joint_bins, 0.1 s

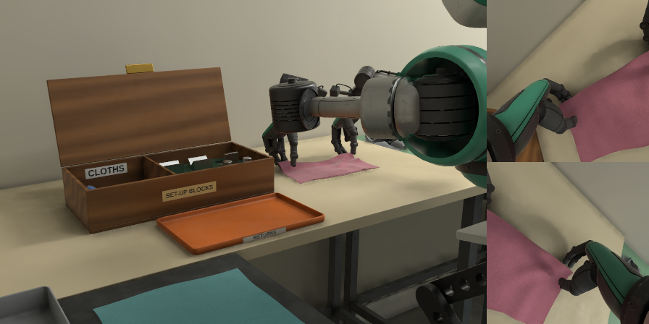R joints 85 24 -69 65 59 -81 37, 652 -122 28, -29 0 -96, 96 1 -29, 30, tips 15 24 124, 24 70 126, 6 69 125, -10 40 66, -21 39 59. L joints 94 23 -85 64 70 -75 43, 649 95 27, -29 -1 -96, -96 0 29, 31, tips 15 -24 124, 24 -70 125, 6 -70 125, -10 -40 66, -22 -39 59. Torso joints 203. Base. Camera -514 946 434, 82 -50 -27, -52 -85 -1

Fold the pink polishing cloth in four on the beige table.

128 128 128 128 128 128 128 79 128 128 128 128 128 128 128 128 128 128 128 128 128 128 128 129 126 128 124 129 128 126 82 128 128 128 128 128 128 128 128 128 128 128 128 128 128 128 128 128 128 128
